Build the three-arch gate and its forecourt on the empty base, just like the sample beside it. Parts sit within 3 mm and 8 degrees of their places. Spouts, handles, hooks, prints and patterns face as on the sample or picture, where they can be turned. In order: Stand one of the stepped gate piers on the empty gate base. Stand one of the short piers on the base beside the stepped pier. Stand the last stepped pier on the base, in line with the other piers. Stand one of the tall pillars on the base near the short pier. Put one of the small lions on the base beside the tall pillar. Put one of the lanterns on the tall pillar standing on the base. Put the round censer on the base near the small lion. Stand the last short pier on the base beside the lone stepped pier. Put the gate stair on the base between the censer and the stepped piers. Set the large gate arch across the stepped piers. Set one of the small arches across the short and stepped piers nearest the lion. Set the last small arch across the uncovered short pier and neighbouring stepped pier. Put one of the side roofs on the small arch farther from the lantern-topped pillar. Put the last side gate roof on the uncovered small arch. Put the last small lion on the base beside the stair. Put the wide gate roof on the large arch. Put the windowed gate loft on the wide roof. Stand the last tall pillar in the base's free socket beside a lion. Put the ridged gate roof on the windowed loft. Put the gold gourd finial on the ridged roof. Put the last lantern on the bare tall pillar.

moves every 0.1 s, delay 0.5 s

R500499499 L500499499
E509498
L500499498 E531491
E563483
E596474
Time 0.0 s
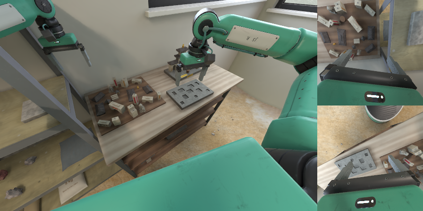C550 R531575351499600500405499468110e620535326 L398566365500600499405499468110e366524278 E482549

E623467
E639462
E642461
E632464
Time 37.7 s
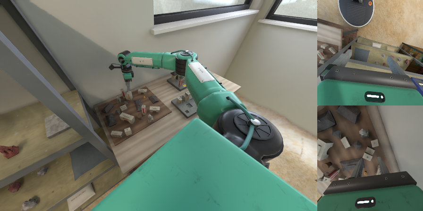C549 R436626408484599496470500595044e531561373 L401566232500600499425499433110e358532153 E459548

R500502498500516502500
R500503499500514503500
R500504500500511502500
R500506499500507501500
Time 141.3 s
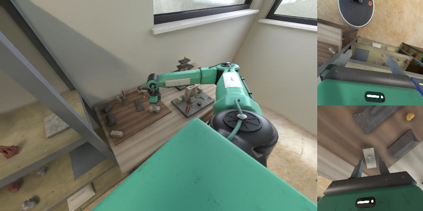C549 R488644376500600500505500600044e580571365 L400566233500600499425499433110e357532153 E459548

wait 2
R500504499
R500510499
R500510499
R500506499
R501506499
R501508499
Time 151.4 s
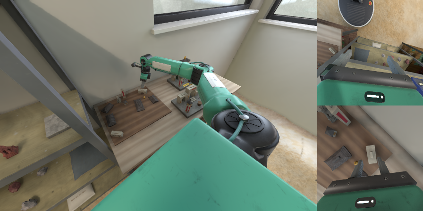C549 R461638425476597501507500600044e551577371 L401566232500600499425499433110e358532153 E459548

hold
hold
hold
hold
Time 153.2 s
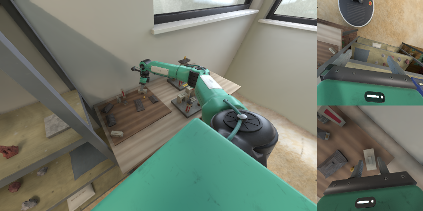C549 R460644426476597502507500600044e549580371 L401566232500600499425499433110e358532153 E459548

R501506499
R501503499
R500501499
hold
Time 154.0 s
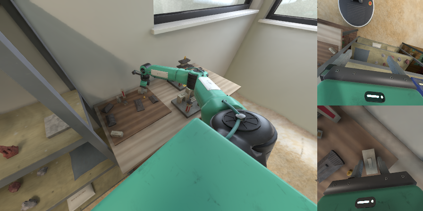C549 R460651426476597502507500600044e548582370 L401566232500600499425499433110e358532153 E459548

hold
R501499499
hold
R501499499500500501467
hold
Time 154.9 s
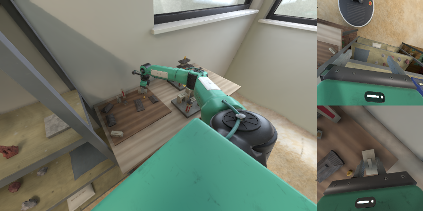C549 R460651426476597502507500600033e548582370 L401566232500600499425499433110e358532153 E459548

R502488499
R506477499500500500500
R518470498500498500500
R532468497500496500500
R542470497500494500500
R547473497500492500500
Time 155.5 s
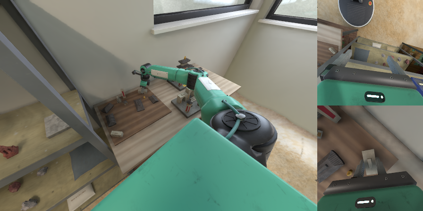C549 R460649426475597502507500600033e549582370 L401566232500600499425499433110e358532153 E459548

R548477496499492500500
R549479496499492500500
R549481496500491500500
R550481496500491499500
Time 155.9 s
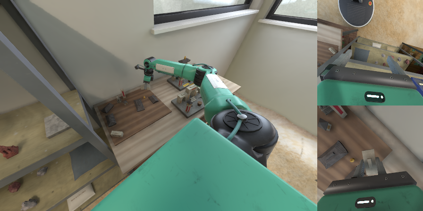C549 R472637425475597501502499600033e562576370 L401566232500600499425499433110e358532153 E459548

R550483496500491499500
R550484496500491500500
R551485496499491500500
R551485496499491500500
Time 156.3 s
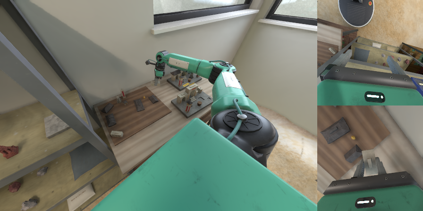C549 R494627424475597498488499599033e579570365 L400566232500600499425499433110e358532153 E459548

R551487497500491500500
R551488496500491499500
R551488496500492500500
R552489496500492500500
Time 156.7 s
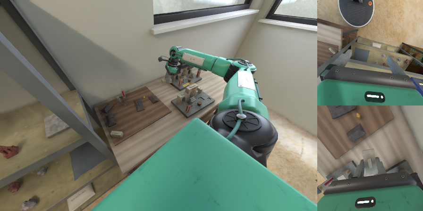C549 R516620423476597494475500597033e594565358 L400566232500600499425499433110e357532153 E459548

R552491496500492500500
R552493496500492499500
R552496496500492499500
R549499496500492500500
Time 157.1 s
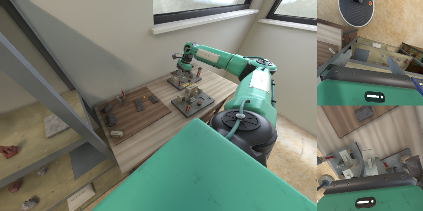C549 R539615422477597491462499592033e605560350 L400566233500600499425499433110e357532153 E459548

R542505496500494500500
R533512497500497500500
R519521498
R507529499
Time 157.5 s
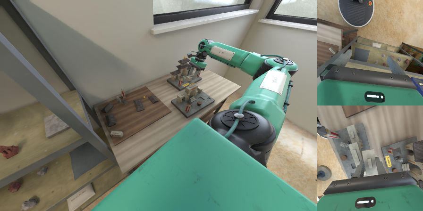C549 R562613422478597488451499587033e613555343 L400566233500600499425499433110e357532153 E459548

R501529499
R500524498
R500516498
R500510498
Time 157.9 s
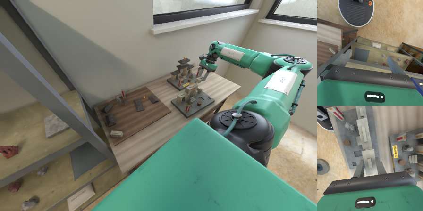C548 R577619421479597487446499584033e616553339 L400566233500600499425499433110e357532153 E459548

hold
hold
R500498499
hold
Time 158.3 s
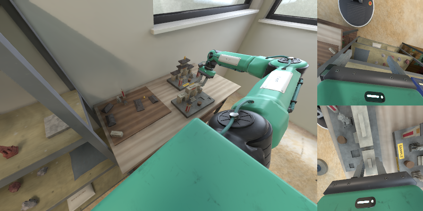C549 R577630421479597487446500584033e615555340 L400566233500600499425499433110e357532153 E459548

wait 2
R499498498
hold
R499498499
hold
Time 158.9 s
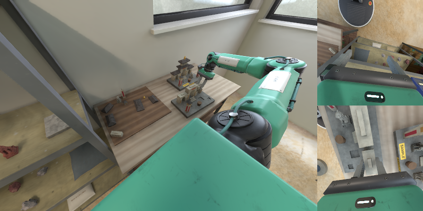C549 R577632421479597487446499584033e615555341 L400566233500600499425499433110e357532153 E459548

hold
R500498498
hold
hold
hold
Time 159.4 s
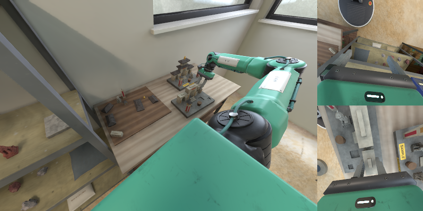C549 R577632421479597487446499584033e615555341 L400566233500600499425499433110e357532153 E459548

hold
R499499498
R498501497500499500500
R497502497
R497503497
R498503497501500499500
R499503498
R500504499
R500504499
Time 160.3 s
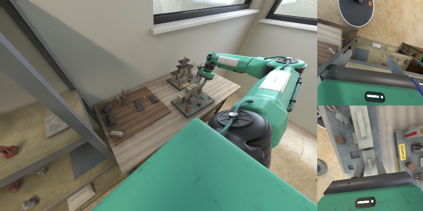C549 R576633420479597487445499583033e615555341 L400566233500600499425499433110e357532153 E459548

R500503499
R500502499
hold
hold
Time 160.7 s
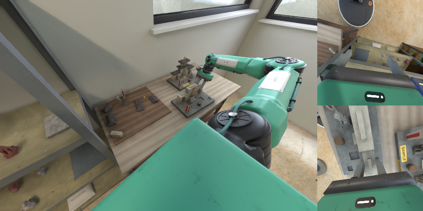C549 R576635420480597488445499583033e615555341 L400566233500600499425499433110e357532153 E459548

hold
R500499498500500500511
hold
hold
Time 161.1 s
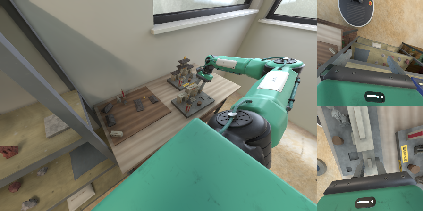C549 R576636420480597487445499583033e614555341 L400566233500600499425499433110e357532153 E459548

R500499499
hold
hold
R500488498
R499476498
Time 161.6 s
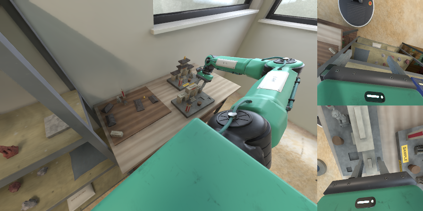C549 R576637420480597487445499584044e614555341 L400566233500600499425499433110e357532153 E459548

R494465498501504500500
R487459497501509499500
R477464495501513498500e504499496
R468473494501516498518e502502499
R463483493501517498500e498503504
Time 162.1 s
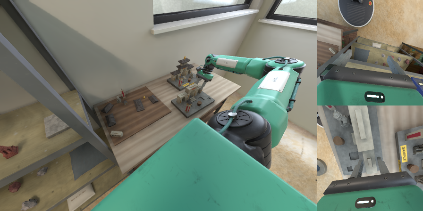C549 R576632420480597487445500583044e615554340 L400566233500600499425499433110e357532153 E459548

R461490493501518497500e495504506
R461495492500518497500
R461497492500518498500
R462500492500518498500
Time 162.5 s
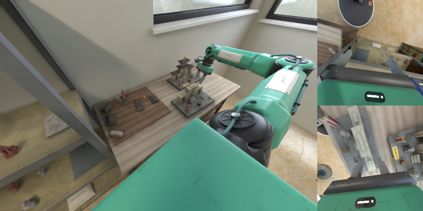C548 R566617419480598493462499592044e617553338 L400566233500600499425499433110e357532154 E459548

R463502493500518498500
R464505493500518498500
R465506493500518497500
R465506493500518497500
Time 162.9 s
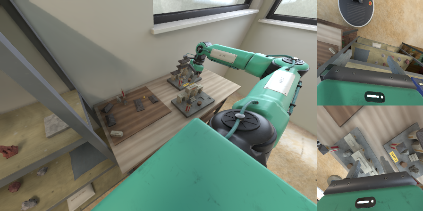C549 R548614416483599498488500599062e614555342 L400566233500600499425499433110e357532153 E459548

R464507493500518498500
R465509493500518498500e479508517
R466510492499518498500
R465511492499518498500
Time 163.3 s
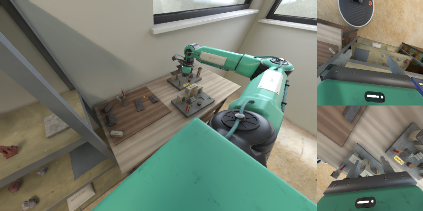C549 R532617413487599502516500599062e608559348 L400566233500600499425499433110e357532153 E459548

R465513492499518498500
R465514493499518498500
R465515493498518498500
R465518492498518498500
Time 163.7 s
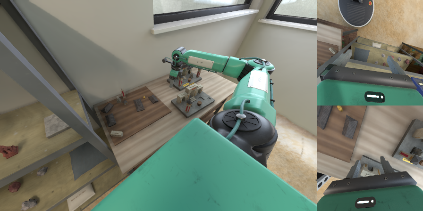C549 R517621410492600504542500591062e599563355 L400566233500600499425499433110e357532153 E459548

R467520492498517498500
R470522492498516499500
R474523494499514499500
R482523496500508499500
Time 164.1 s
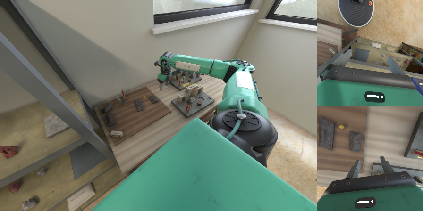C549 R501628407496600503565500576062e586569362 L400566233500600499425499433110e357532153 E459548

R490522497500503500500
R496516498
R500510499
hold
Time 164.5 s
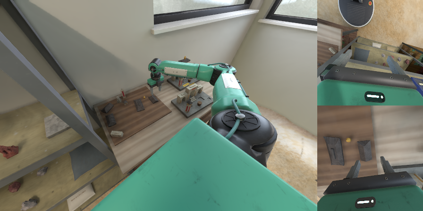C549 R489637404499600501581500559062e576574366 L400566232500600499425499433110e358532153 E459548

hold
R500499499
hold
hold
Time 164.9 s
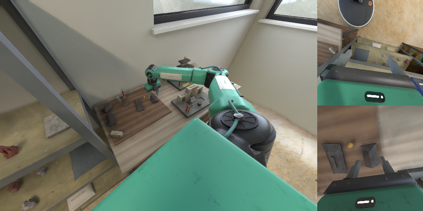C549 R484646403500600500584500555062e570578367 L400566232500600499425499433110e358532153 E459548

hold
R501499500
hold
hold
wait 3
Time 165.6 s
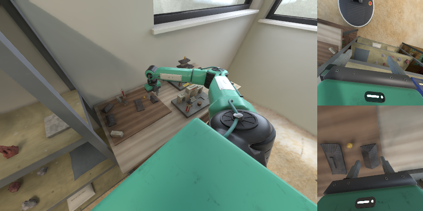C549 R484646403500600500583500555062e570579367 L400566232500600499425499433110e358532153 E459548

hold
R501505499
R501511499
R500511499
R500508499
R500508499e497500501
R501509499
R501506499
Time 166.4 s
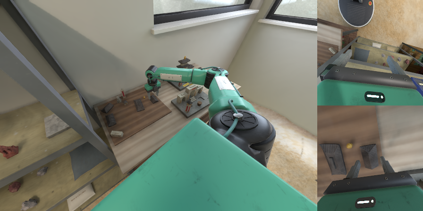C549 R485648403500600500583500555062e570580367 L400566232500600499425499433110e358532153 E459548

R500503499
R500501500
hold
hold
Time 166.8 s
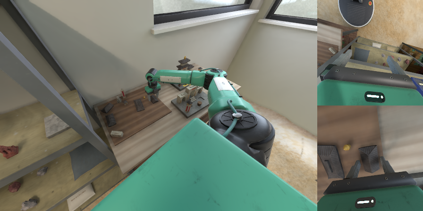C549 R484652403500600500583500555062e570580367 L400566232500600499425499433110e358532153 E459548

hold
R501500500500501500460
R501500500500501500460
R500500499500500500460
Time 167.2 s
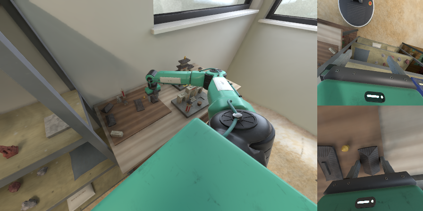C548 R484654403499600500583500555062e569580367 L400566232500600499425499433110e357532153 E459548

R500500499500500500490
R501500499500500500490
R501500499500500500490
hold
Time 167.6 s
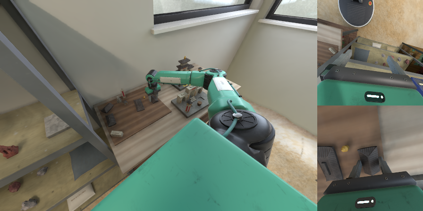C549 R484654404499600500584500555051e569580367 L400566233500600499425499433110e358532153 E459548

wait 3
R501490499
R502478500
R508466501500505500500
R515459501500511500500
R523460502500515500500
R528465504500517500500
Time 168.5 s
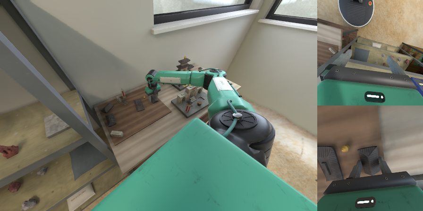C549 R485654403500600500584500555051e570580367 L400566232500600499425499433110e358532153 E459548

R532470505500518500500
R534474506500518500500
R534477505500517500500
R535479505500517500500
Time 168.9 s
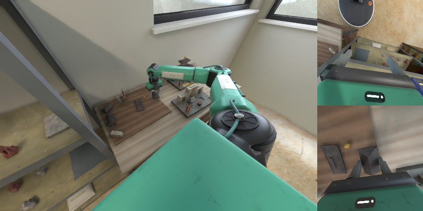C549 R489639404499600500589500545051e577574366 L400566232500600499425499433110e358532153 E459548

R536482505500518500500
R537484505500518500500
R537486505500517500500
R537487506500517500500
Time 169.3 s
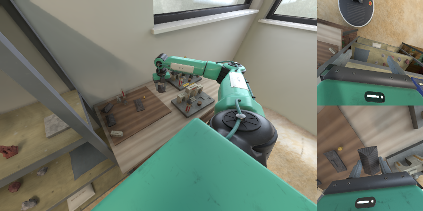C549 R503626407499600500598501519051e588568361 L400566232500600499425499433110e357532153 E459548

R537488506500518499500
R537489506500518499500
R538491506500517500500
R539493506500517500500
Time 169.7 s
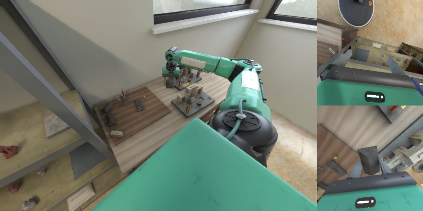C549 R519619410499600500600501492051e598563355 L400566232500600499425499433110e357532153 E459548

R539494506500518500500
R540496506500518500500
R541498506500517500500
R541500506500517500500
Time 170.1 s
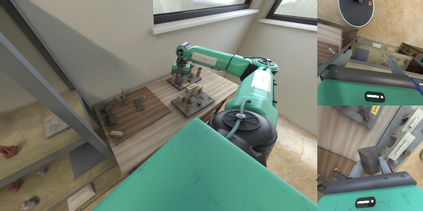C549 R536614413500600500594500465051e607559349 L400566233500600499425499433110e357532153 E459548

R541504506500518499500
R541509506500517499500
R536515506501515500500
R528520504501512500500
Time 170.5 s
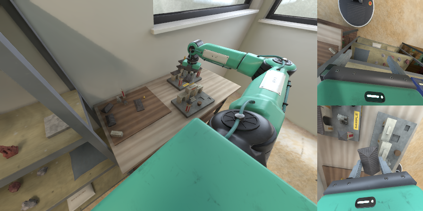C549 R554613417499600500581500441051e613555343 L400566233500600499425499433110e357532153 E459548

R517523502500507500500
R507522500
R501516499
R500508499
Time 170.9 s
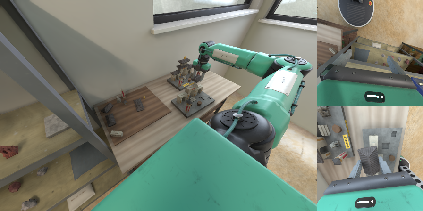C549 R572616420500600500562500422051e617552338 L400566233500600499425499433110e357532153 E459548

R500503498
hold
hold
hold
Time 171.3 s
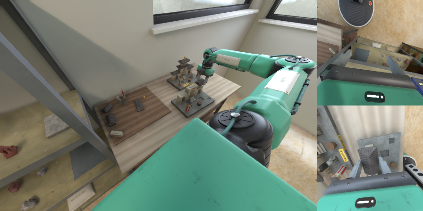C549 R578626422500600500555500416051e617553338 L400566233500600499425499433110e357532153 E459548

hold
hold
R499498498
R499497498
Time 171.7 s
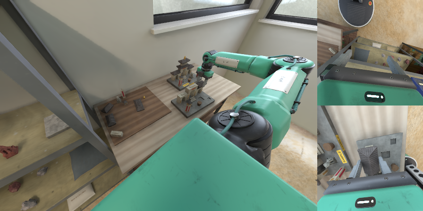C549 R578629421500600500555500417051e617553338 L400566233500600499425499433110e357532153 E459548

hold
hold
hold
hold
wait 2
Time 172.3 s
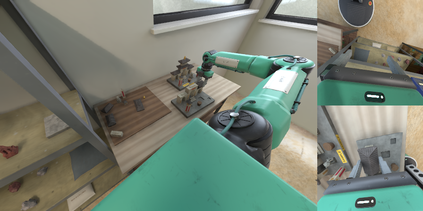C549 R578628421500600500555500417051e617553338 L400566233500600499425499433110e357532153 E459548

R499500498
R498502498
R497503497
R497502496
R498502497
R500502498
R500503499
R500504499
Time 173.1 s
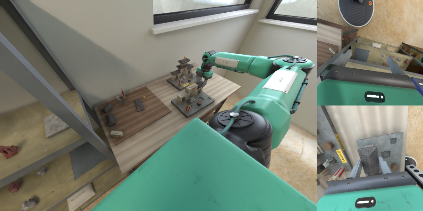C549 R577630421500600500555500417051e617553338 L400566233500600499425499433110e357532153 E459548

R500503499
R500501498
hold
hold
